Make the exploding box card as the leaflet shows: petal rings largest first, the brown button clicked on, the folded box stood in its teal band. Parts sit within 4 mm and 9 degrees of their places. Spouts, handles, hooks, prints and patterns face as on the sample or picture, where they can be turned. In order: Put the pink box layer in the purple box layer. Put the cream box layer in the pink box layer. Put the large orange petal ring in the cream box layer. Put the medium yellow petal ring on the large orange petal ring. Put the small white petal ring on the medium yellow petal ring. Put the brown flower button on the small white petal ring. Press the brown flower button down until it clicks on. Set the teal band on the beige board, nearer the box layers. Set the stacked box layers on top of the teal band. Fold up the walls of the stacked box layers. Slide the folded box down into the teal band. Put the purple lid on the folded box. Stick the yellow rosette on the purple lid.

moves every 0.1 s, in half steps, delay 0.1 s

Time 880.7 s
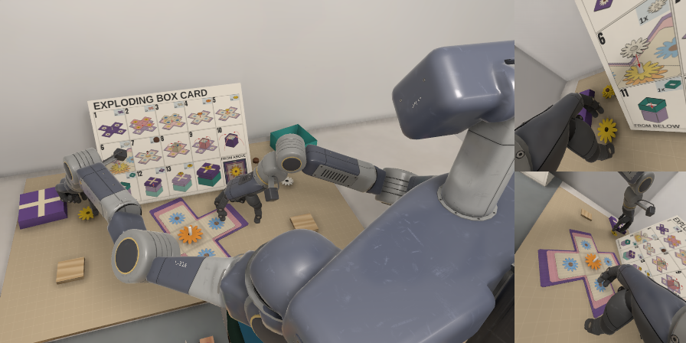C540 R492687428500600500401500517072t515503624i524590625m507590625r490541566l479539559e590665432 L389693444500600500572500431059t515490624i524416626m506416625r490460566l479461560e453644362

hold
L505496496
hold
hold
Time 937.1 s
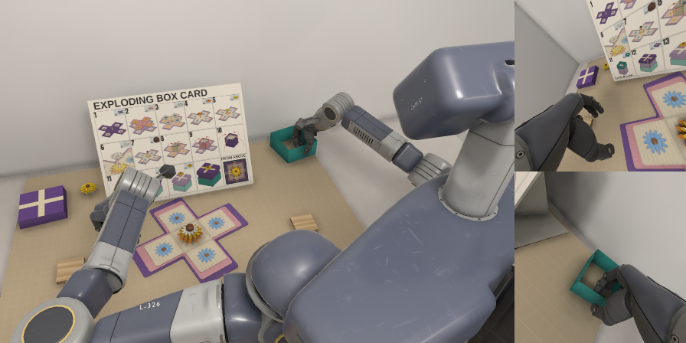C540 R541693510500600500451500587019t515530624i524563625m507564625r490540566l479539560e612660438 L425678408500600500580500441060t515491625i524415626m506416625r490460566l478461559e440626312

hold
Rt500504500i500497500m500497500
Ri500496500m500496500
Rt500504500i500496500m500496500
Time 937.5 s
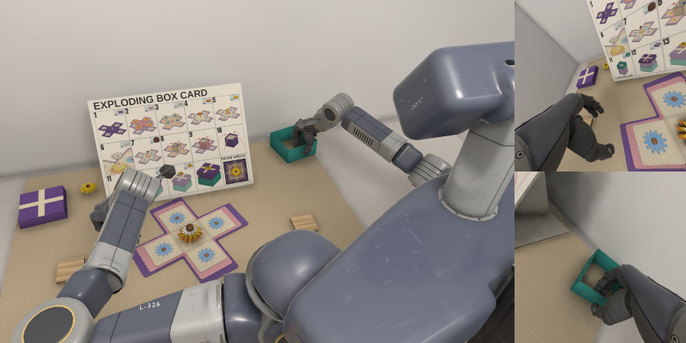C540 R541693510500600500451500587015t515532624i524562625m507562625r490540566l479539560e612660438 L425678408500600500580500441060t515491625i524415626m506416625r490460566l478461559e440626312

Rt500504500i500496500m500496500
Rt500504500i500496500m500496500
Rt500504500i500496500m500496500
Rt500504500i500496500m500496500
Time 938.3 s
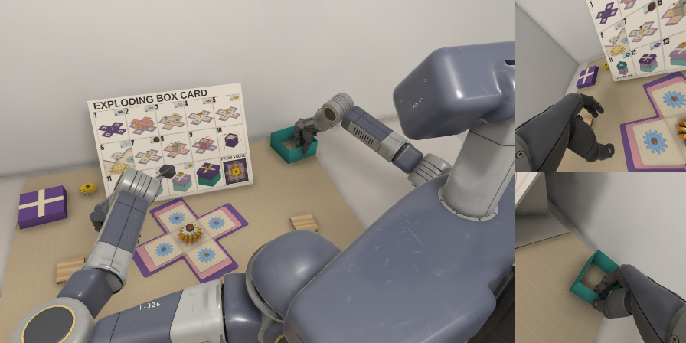C540 R541693510500600501451500587000t515539625i524553626m507553626r490540566l479539560e612660438 L425678408500600500580500441060t515491625i524415626m506416625r490460566l478461559e440626312

Rt501511496i499497498m499497498r500500497l500500497
Rt501511496i499496498m499496498r500500497
Rt501509497i499495499m500495498r500500497l501500497
Rr500500497
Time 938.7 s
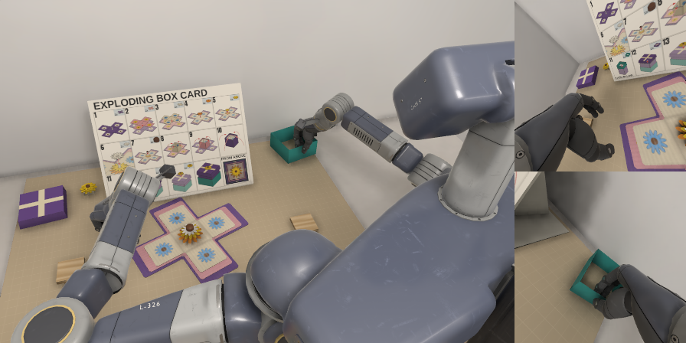C540 R541693510500600500451500587000t515541624i524554625m506554625r490540563l479539557e612660438 L425678408500600500580500441060t515491625i524415626m506416625r490460566l478461559e440626312

Ri499495498r500500497l501501498
Rr500500497l500500498
hold
Rr500501497l500500498
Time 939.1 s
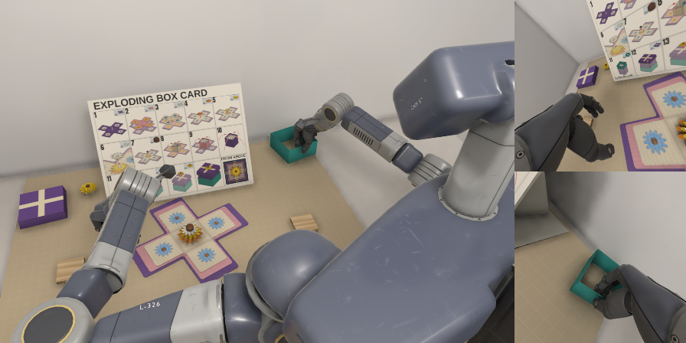C540 R541693510500600501451500587000t515541624i524553625m507554625r490540560l479540554e612660438 L425678408500600500580500441060t515491625i524415626m506416625r490460566l478461559e440626312

hold
hold
Rr500501499l500501499
hold
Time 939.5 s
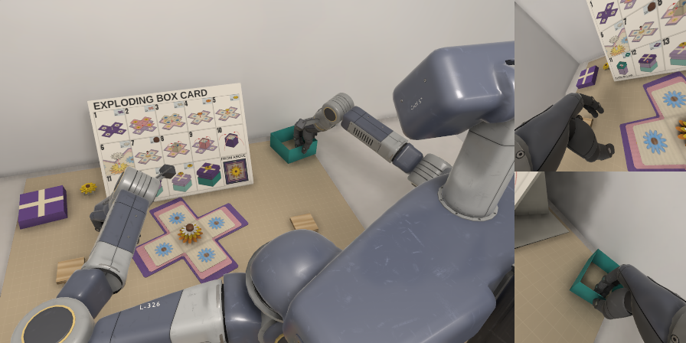C540 R541693510500600501451500587000t515541624i524553625m507554625r490541558l479540552e612660438 L425678408500600500580500441060t515491625i524415626m506416625r490460566l478461559e440626312

hold
R501482498r499501499l500501499
R501462498
R501448498
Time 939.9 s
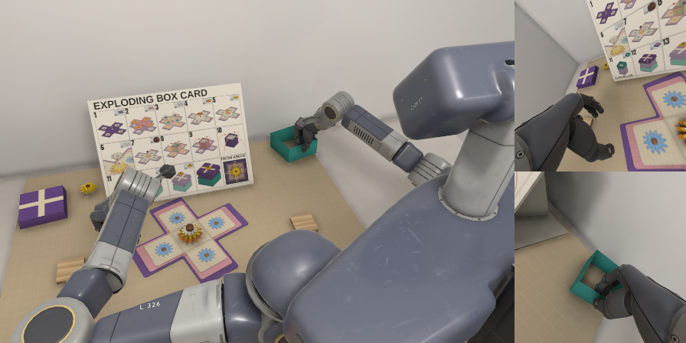C540 R541690510500600501451500587000t515541624i524553625m507554625r490542556l478541551e612660438 L425678408500600500580500441060t515491625i524415626m506416625r490460566l478461559e440626312

R504444493501496502500e506476513
R509442473503486503500
R518448452505476505500
R524462435508470506500
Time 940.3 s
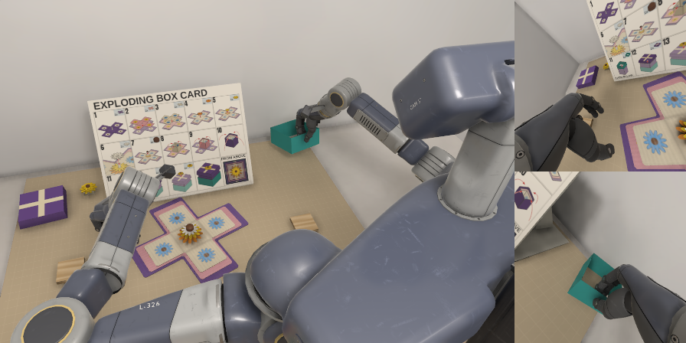C540 R541680508499600502447498585000t515541624i524554625m507554625r490542556l478542551e614656440 L425678408500600500580500441060t515491625i524415626m506416625r490460566l478461559e440626312

R526476430508466506500
R526488429506464507500
R526496429506464507500e545534461
R525502427507464509500e544534457
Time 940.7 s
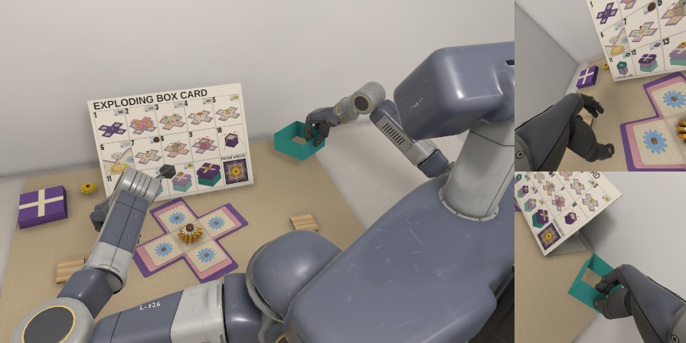C540 R546674492493599507426490567000t515541624i524554625m507554625r490542556l478542551e624663433 L425678408500600500580500441060t515491625i524415626m506416625r490460566l478461559e440626312

R527506426505464509500
R528514428503464510500
R526524430503464510500
R525540433503466510500
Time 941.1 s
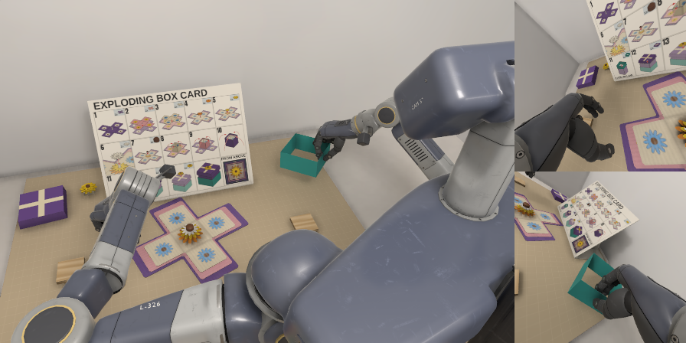C540 R552676476484598509412482544000t515541624i524554625m507554625r490542556l478542551e633671422 L425678408500600500580500441060t515491625i524415626m506416625r490460566l478461559e440626312

R521550440502470508500
R514548459502480506500
R508542477501490504500
R506528490
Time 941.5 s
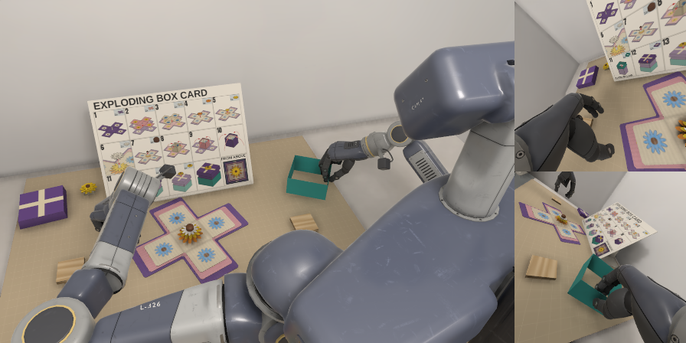C540 R555686465477597507407476527000t515541624i524554625m507554625r490542556l478542551e634681408 L425678408500600500580500441060t515491625i524415626m506416625r490460566l478461559e439626312

R503514497498498499500e503500497
R502504499e505494505
R502500499500500500500e503498503
R502500499
